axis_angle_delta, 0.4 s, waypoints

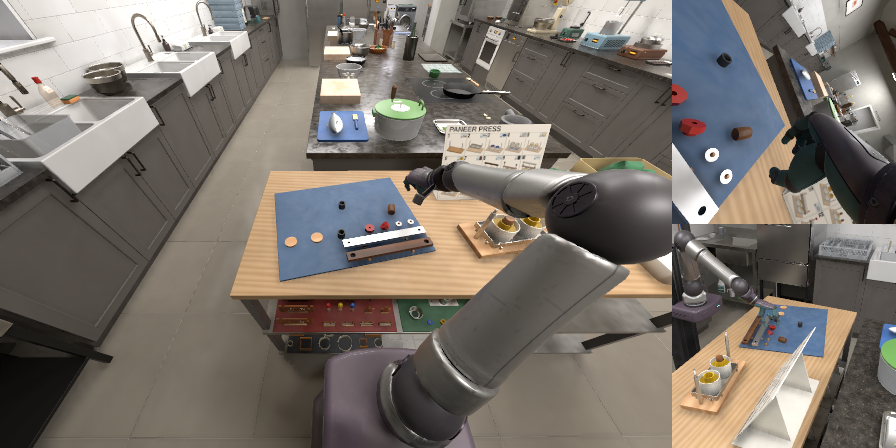R 639 -129 988, 30 -21 -93, 82 55 15, 25, tips 15 19 124, 15 75 125, 6 43 75, -10 40 66, -21 39 60. Base. Head 0 48. Camera 21 153 1511, 67 0 -74, 0 -100 0

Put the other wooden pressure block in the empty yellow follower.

position: 1.3 2.3 -2.0; rotation: -0.41 -0.34 0.85 20.6; gripper: 2.6; thumb: 0.1 -0.1 0.0; index: 0.0 0.0 0.0; middle: 0.0 0.0 0.0; ring: 0.0 0.0 0.0; little: 0.0 0.0 0.1
base: 0.0 0.0 0.0
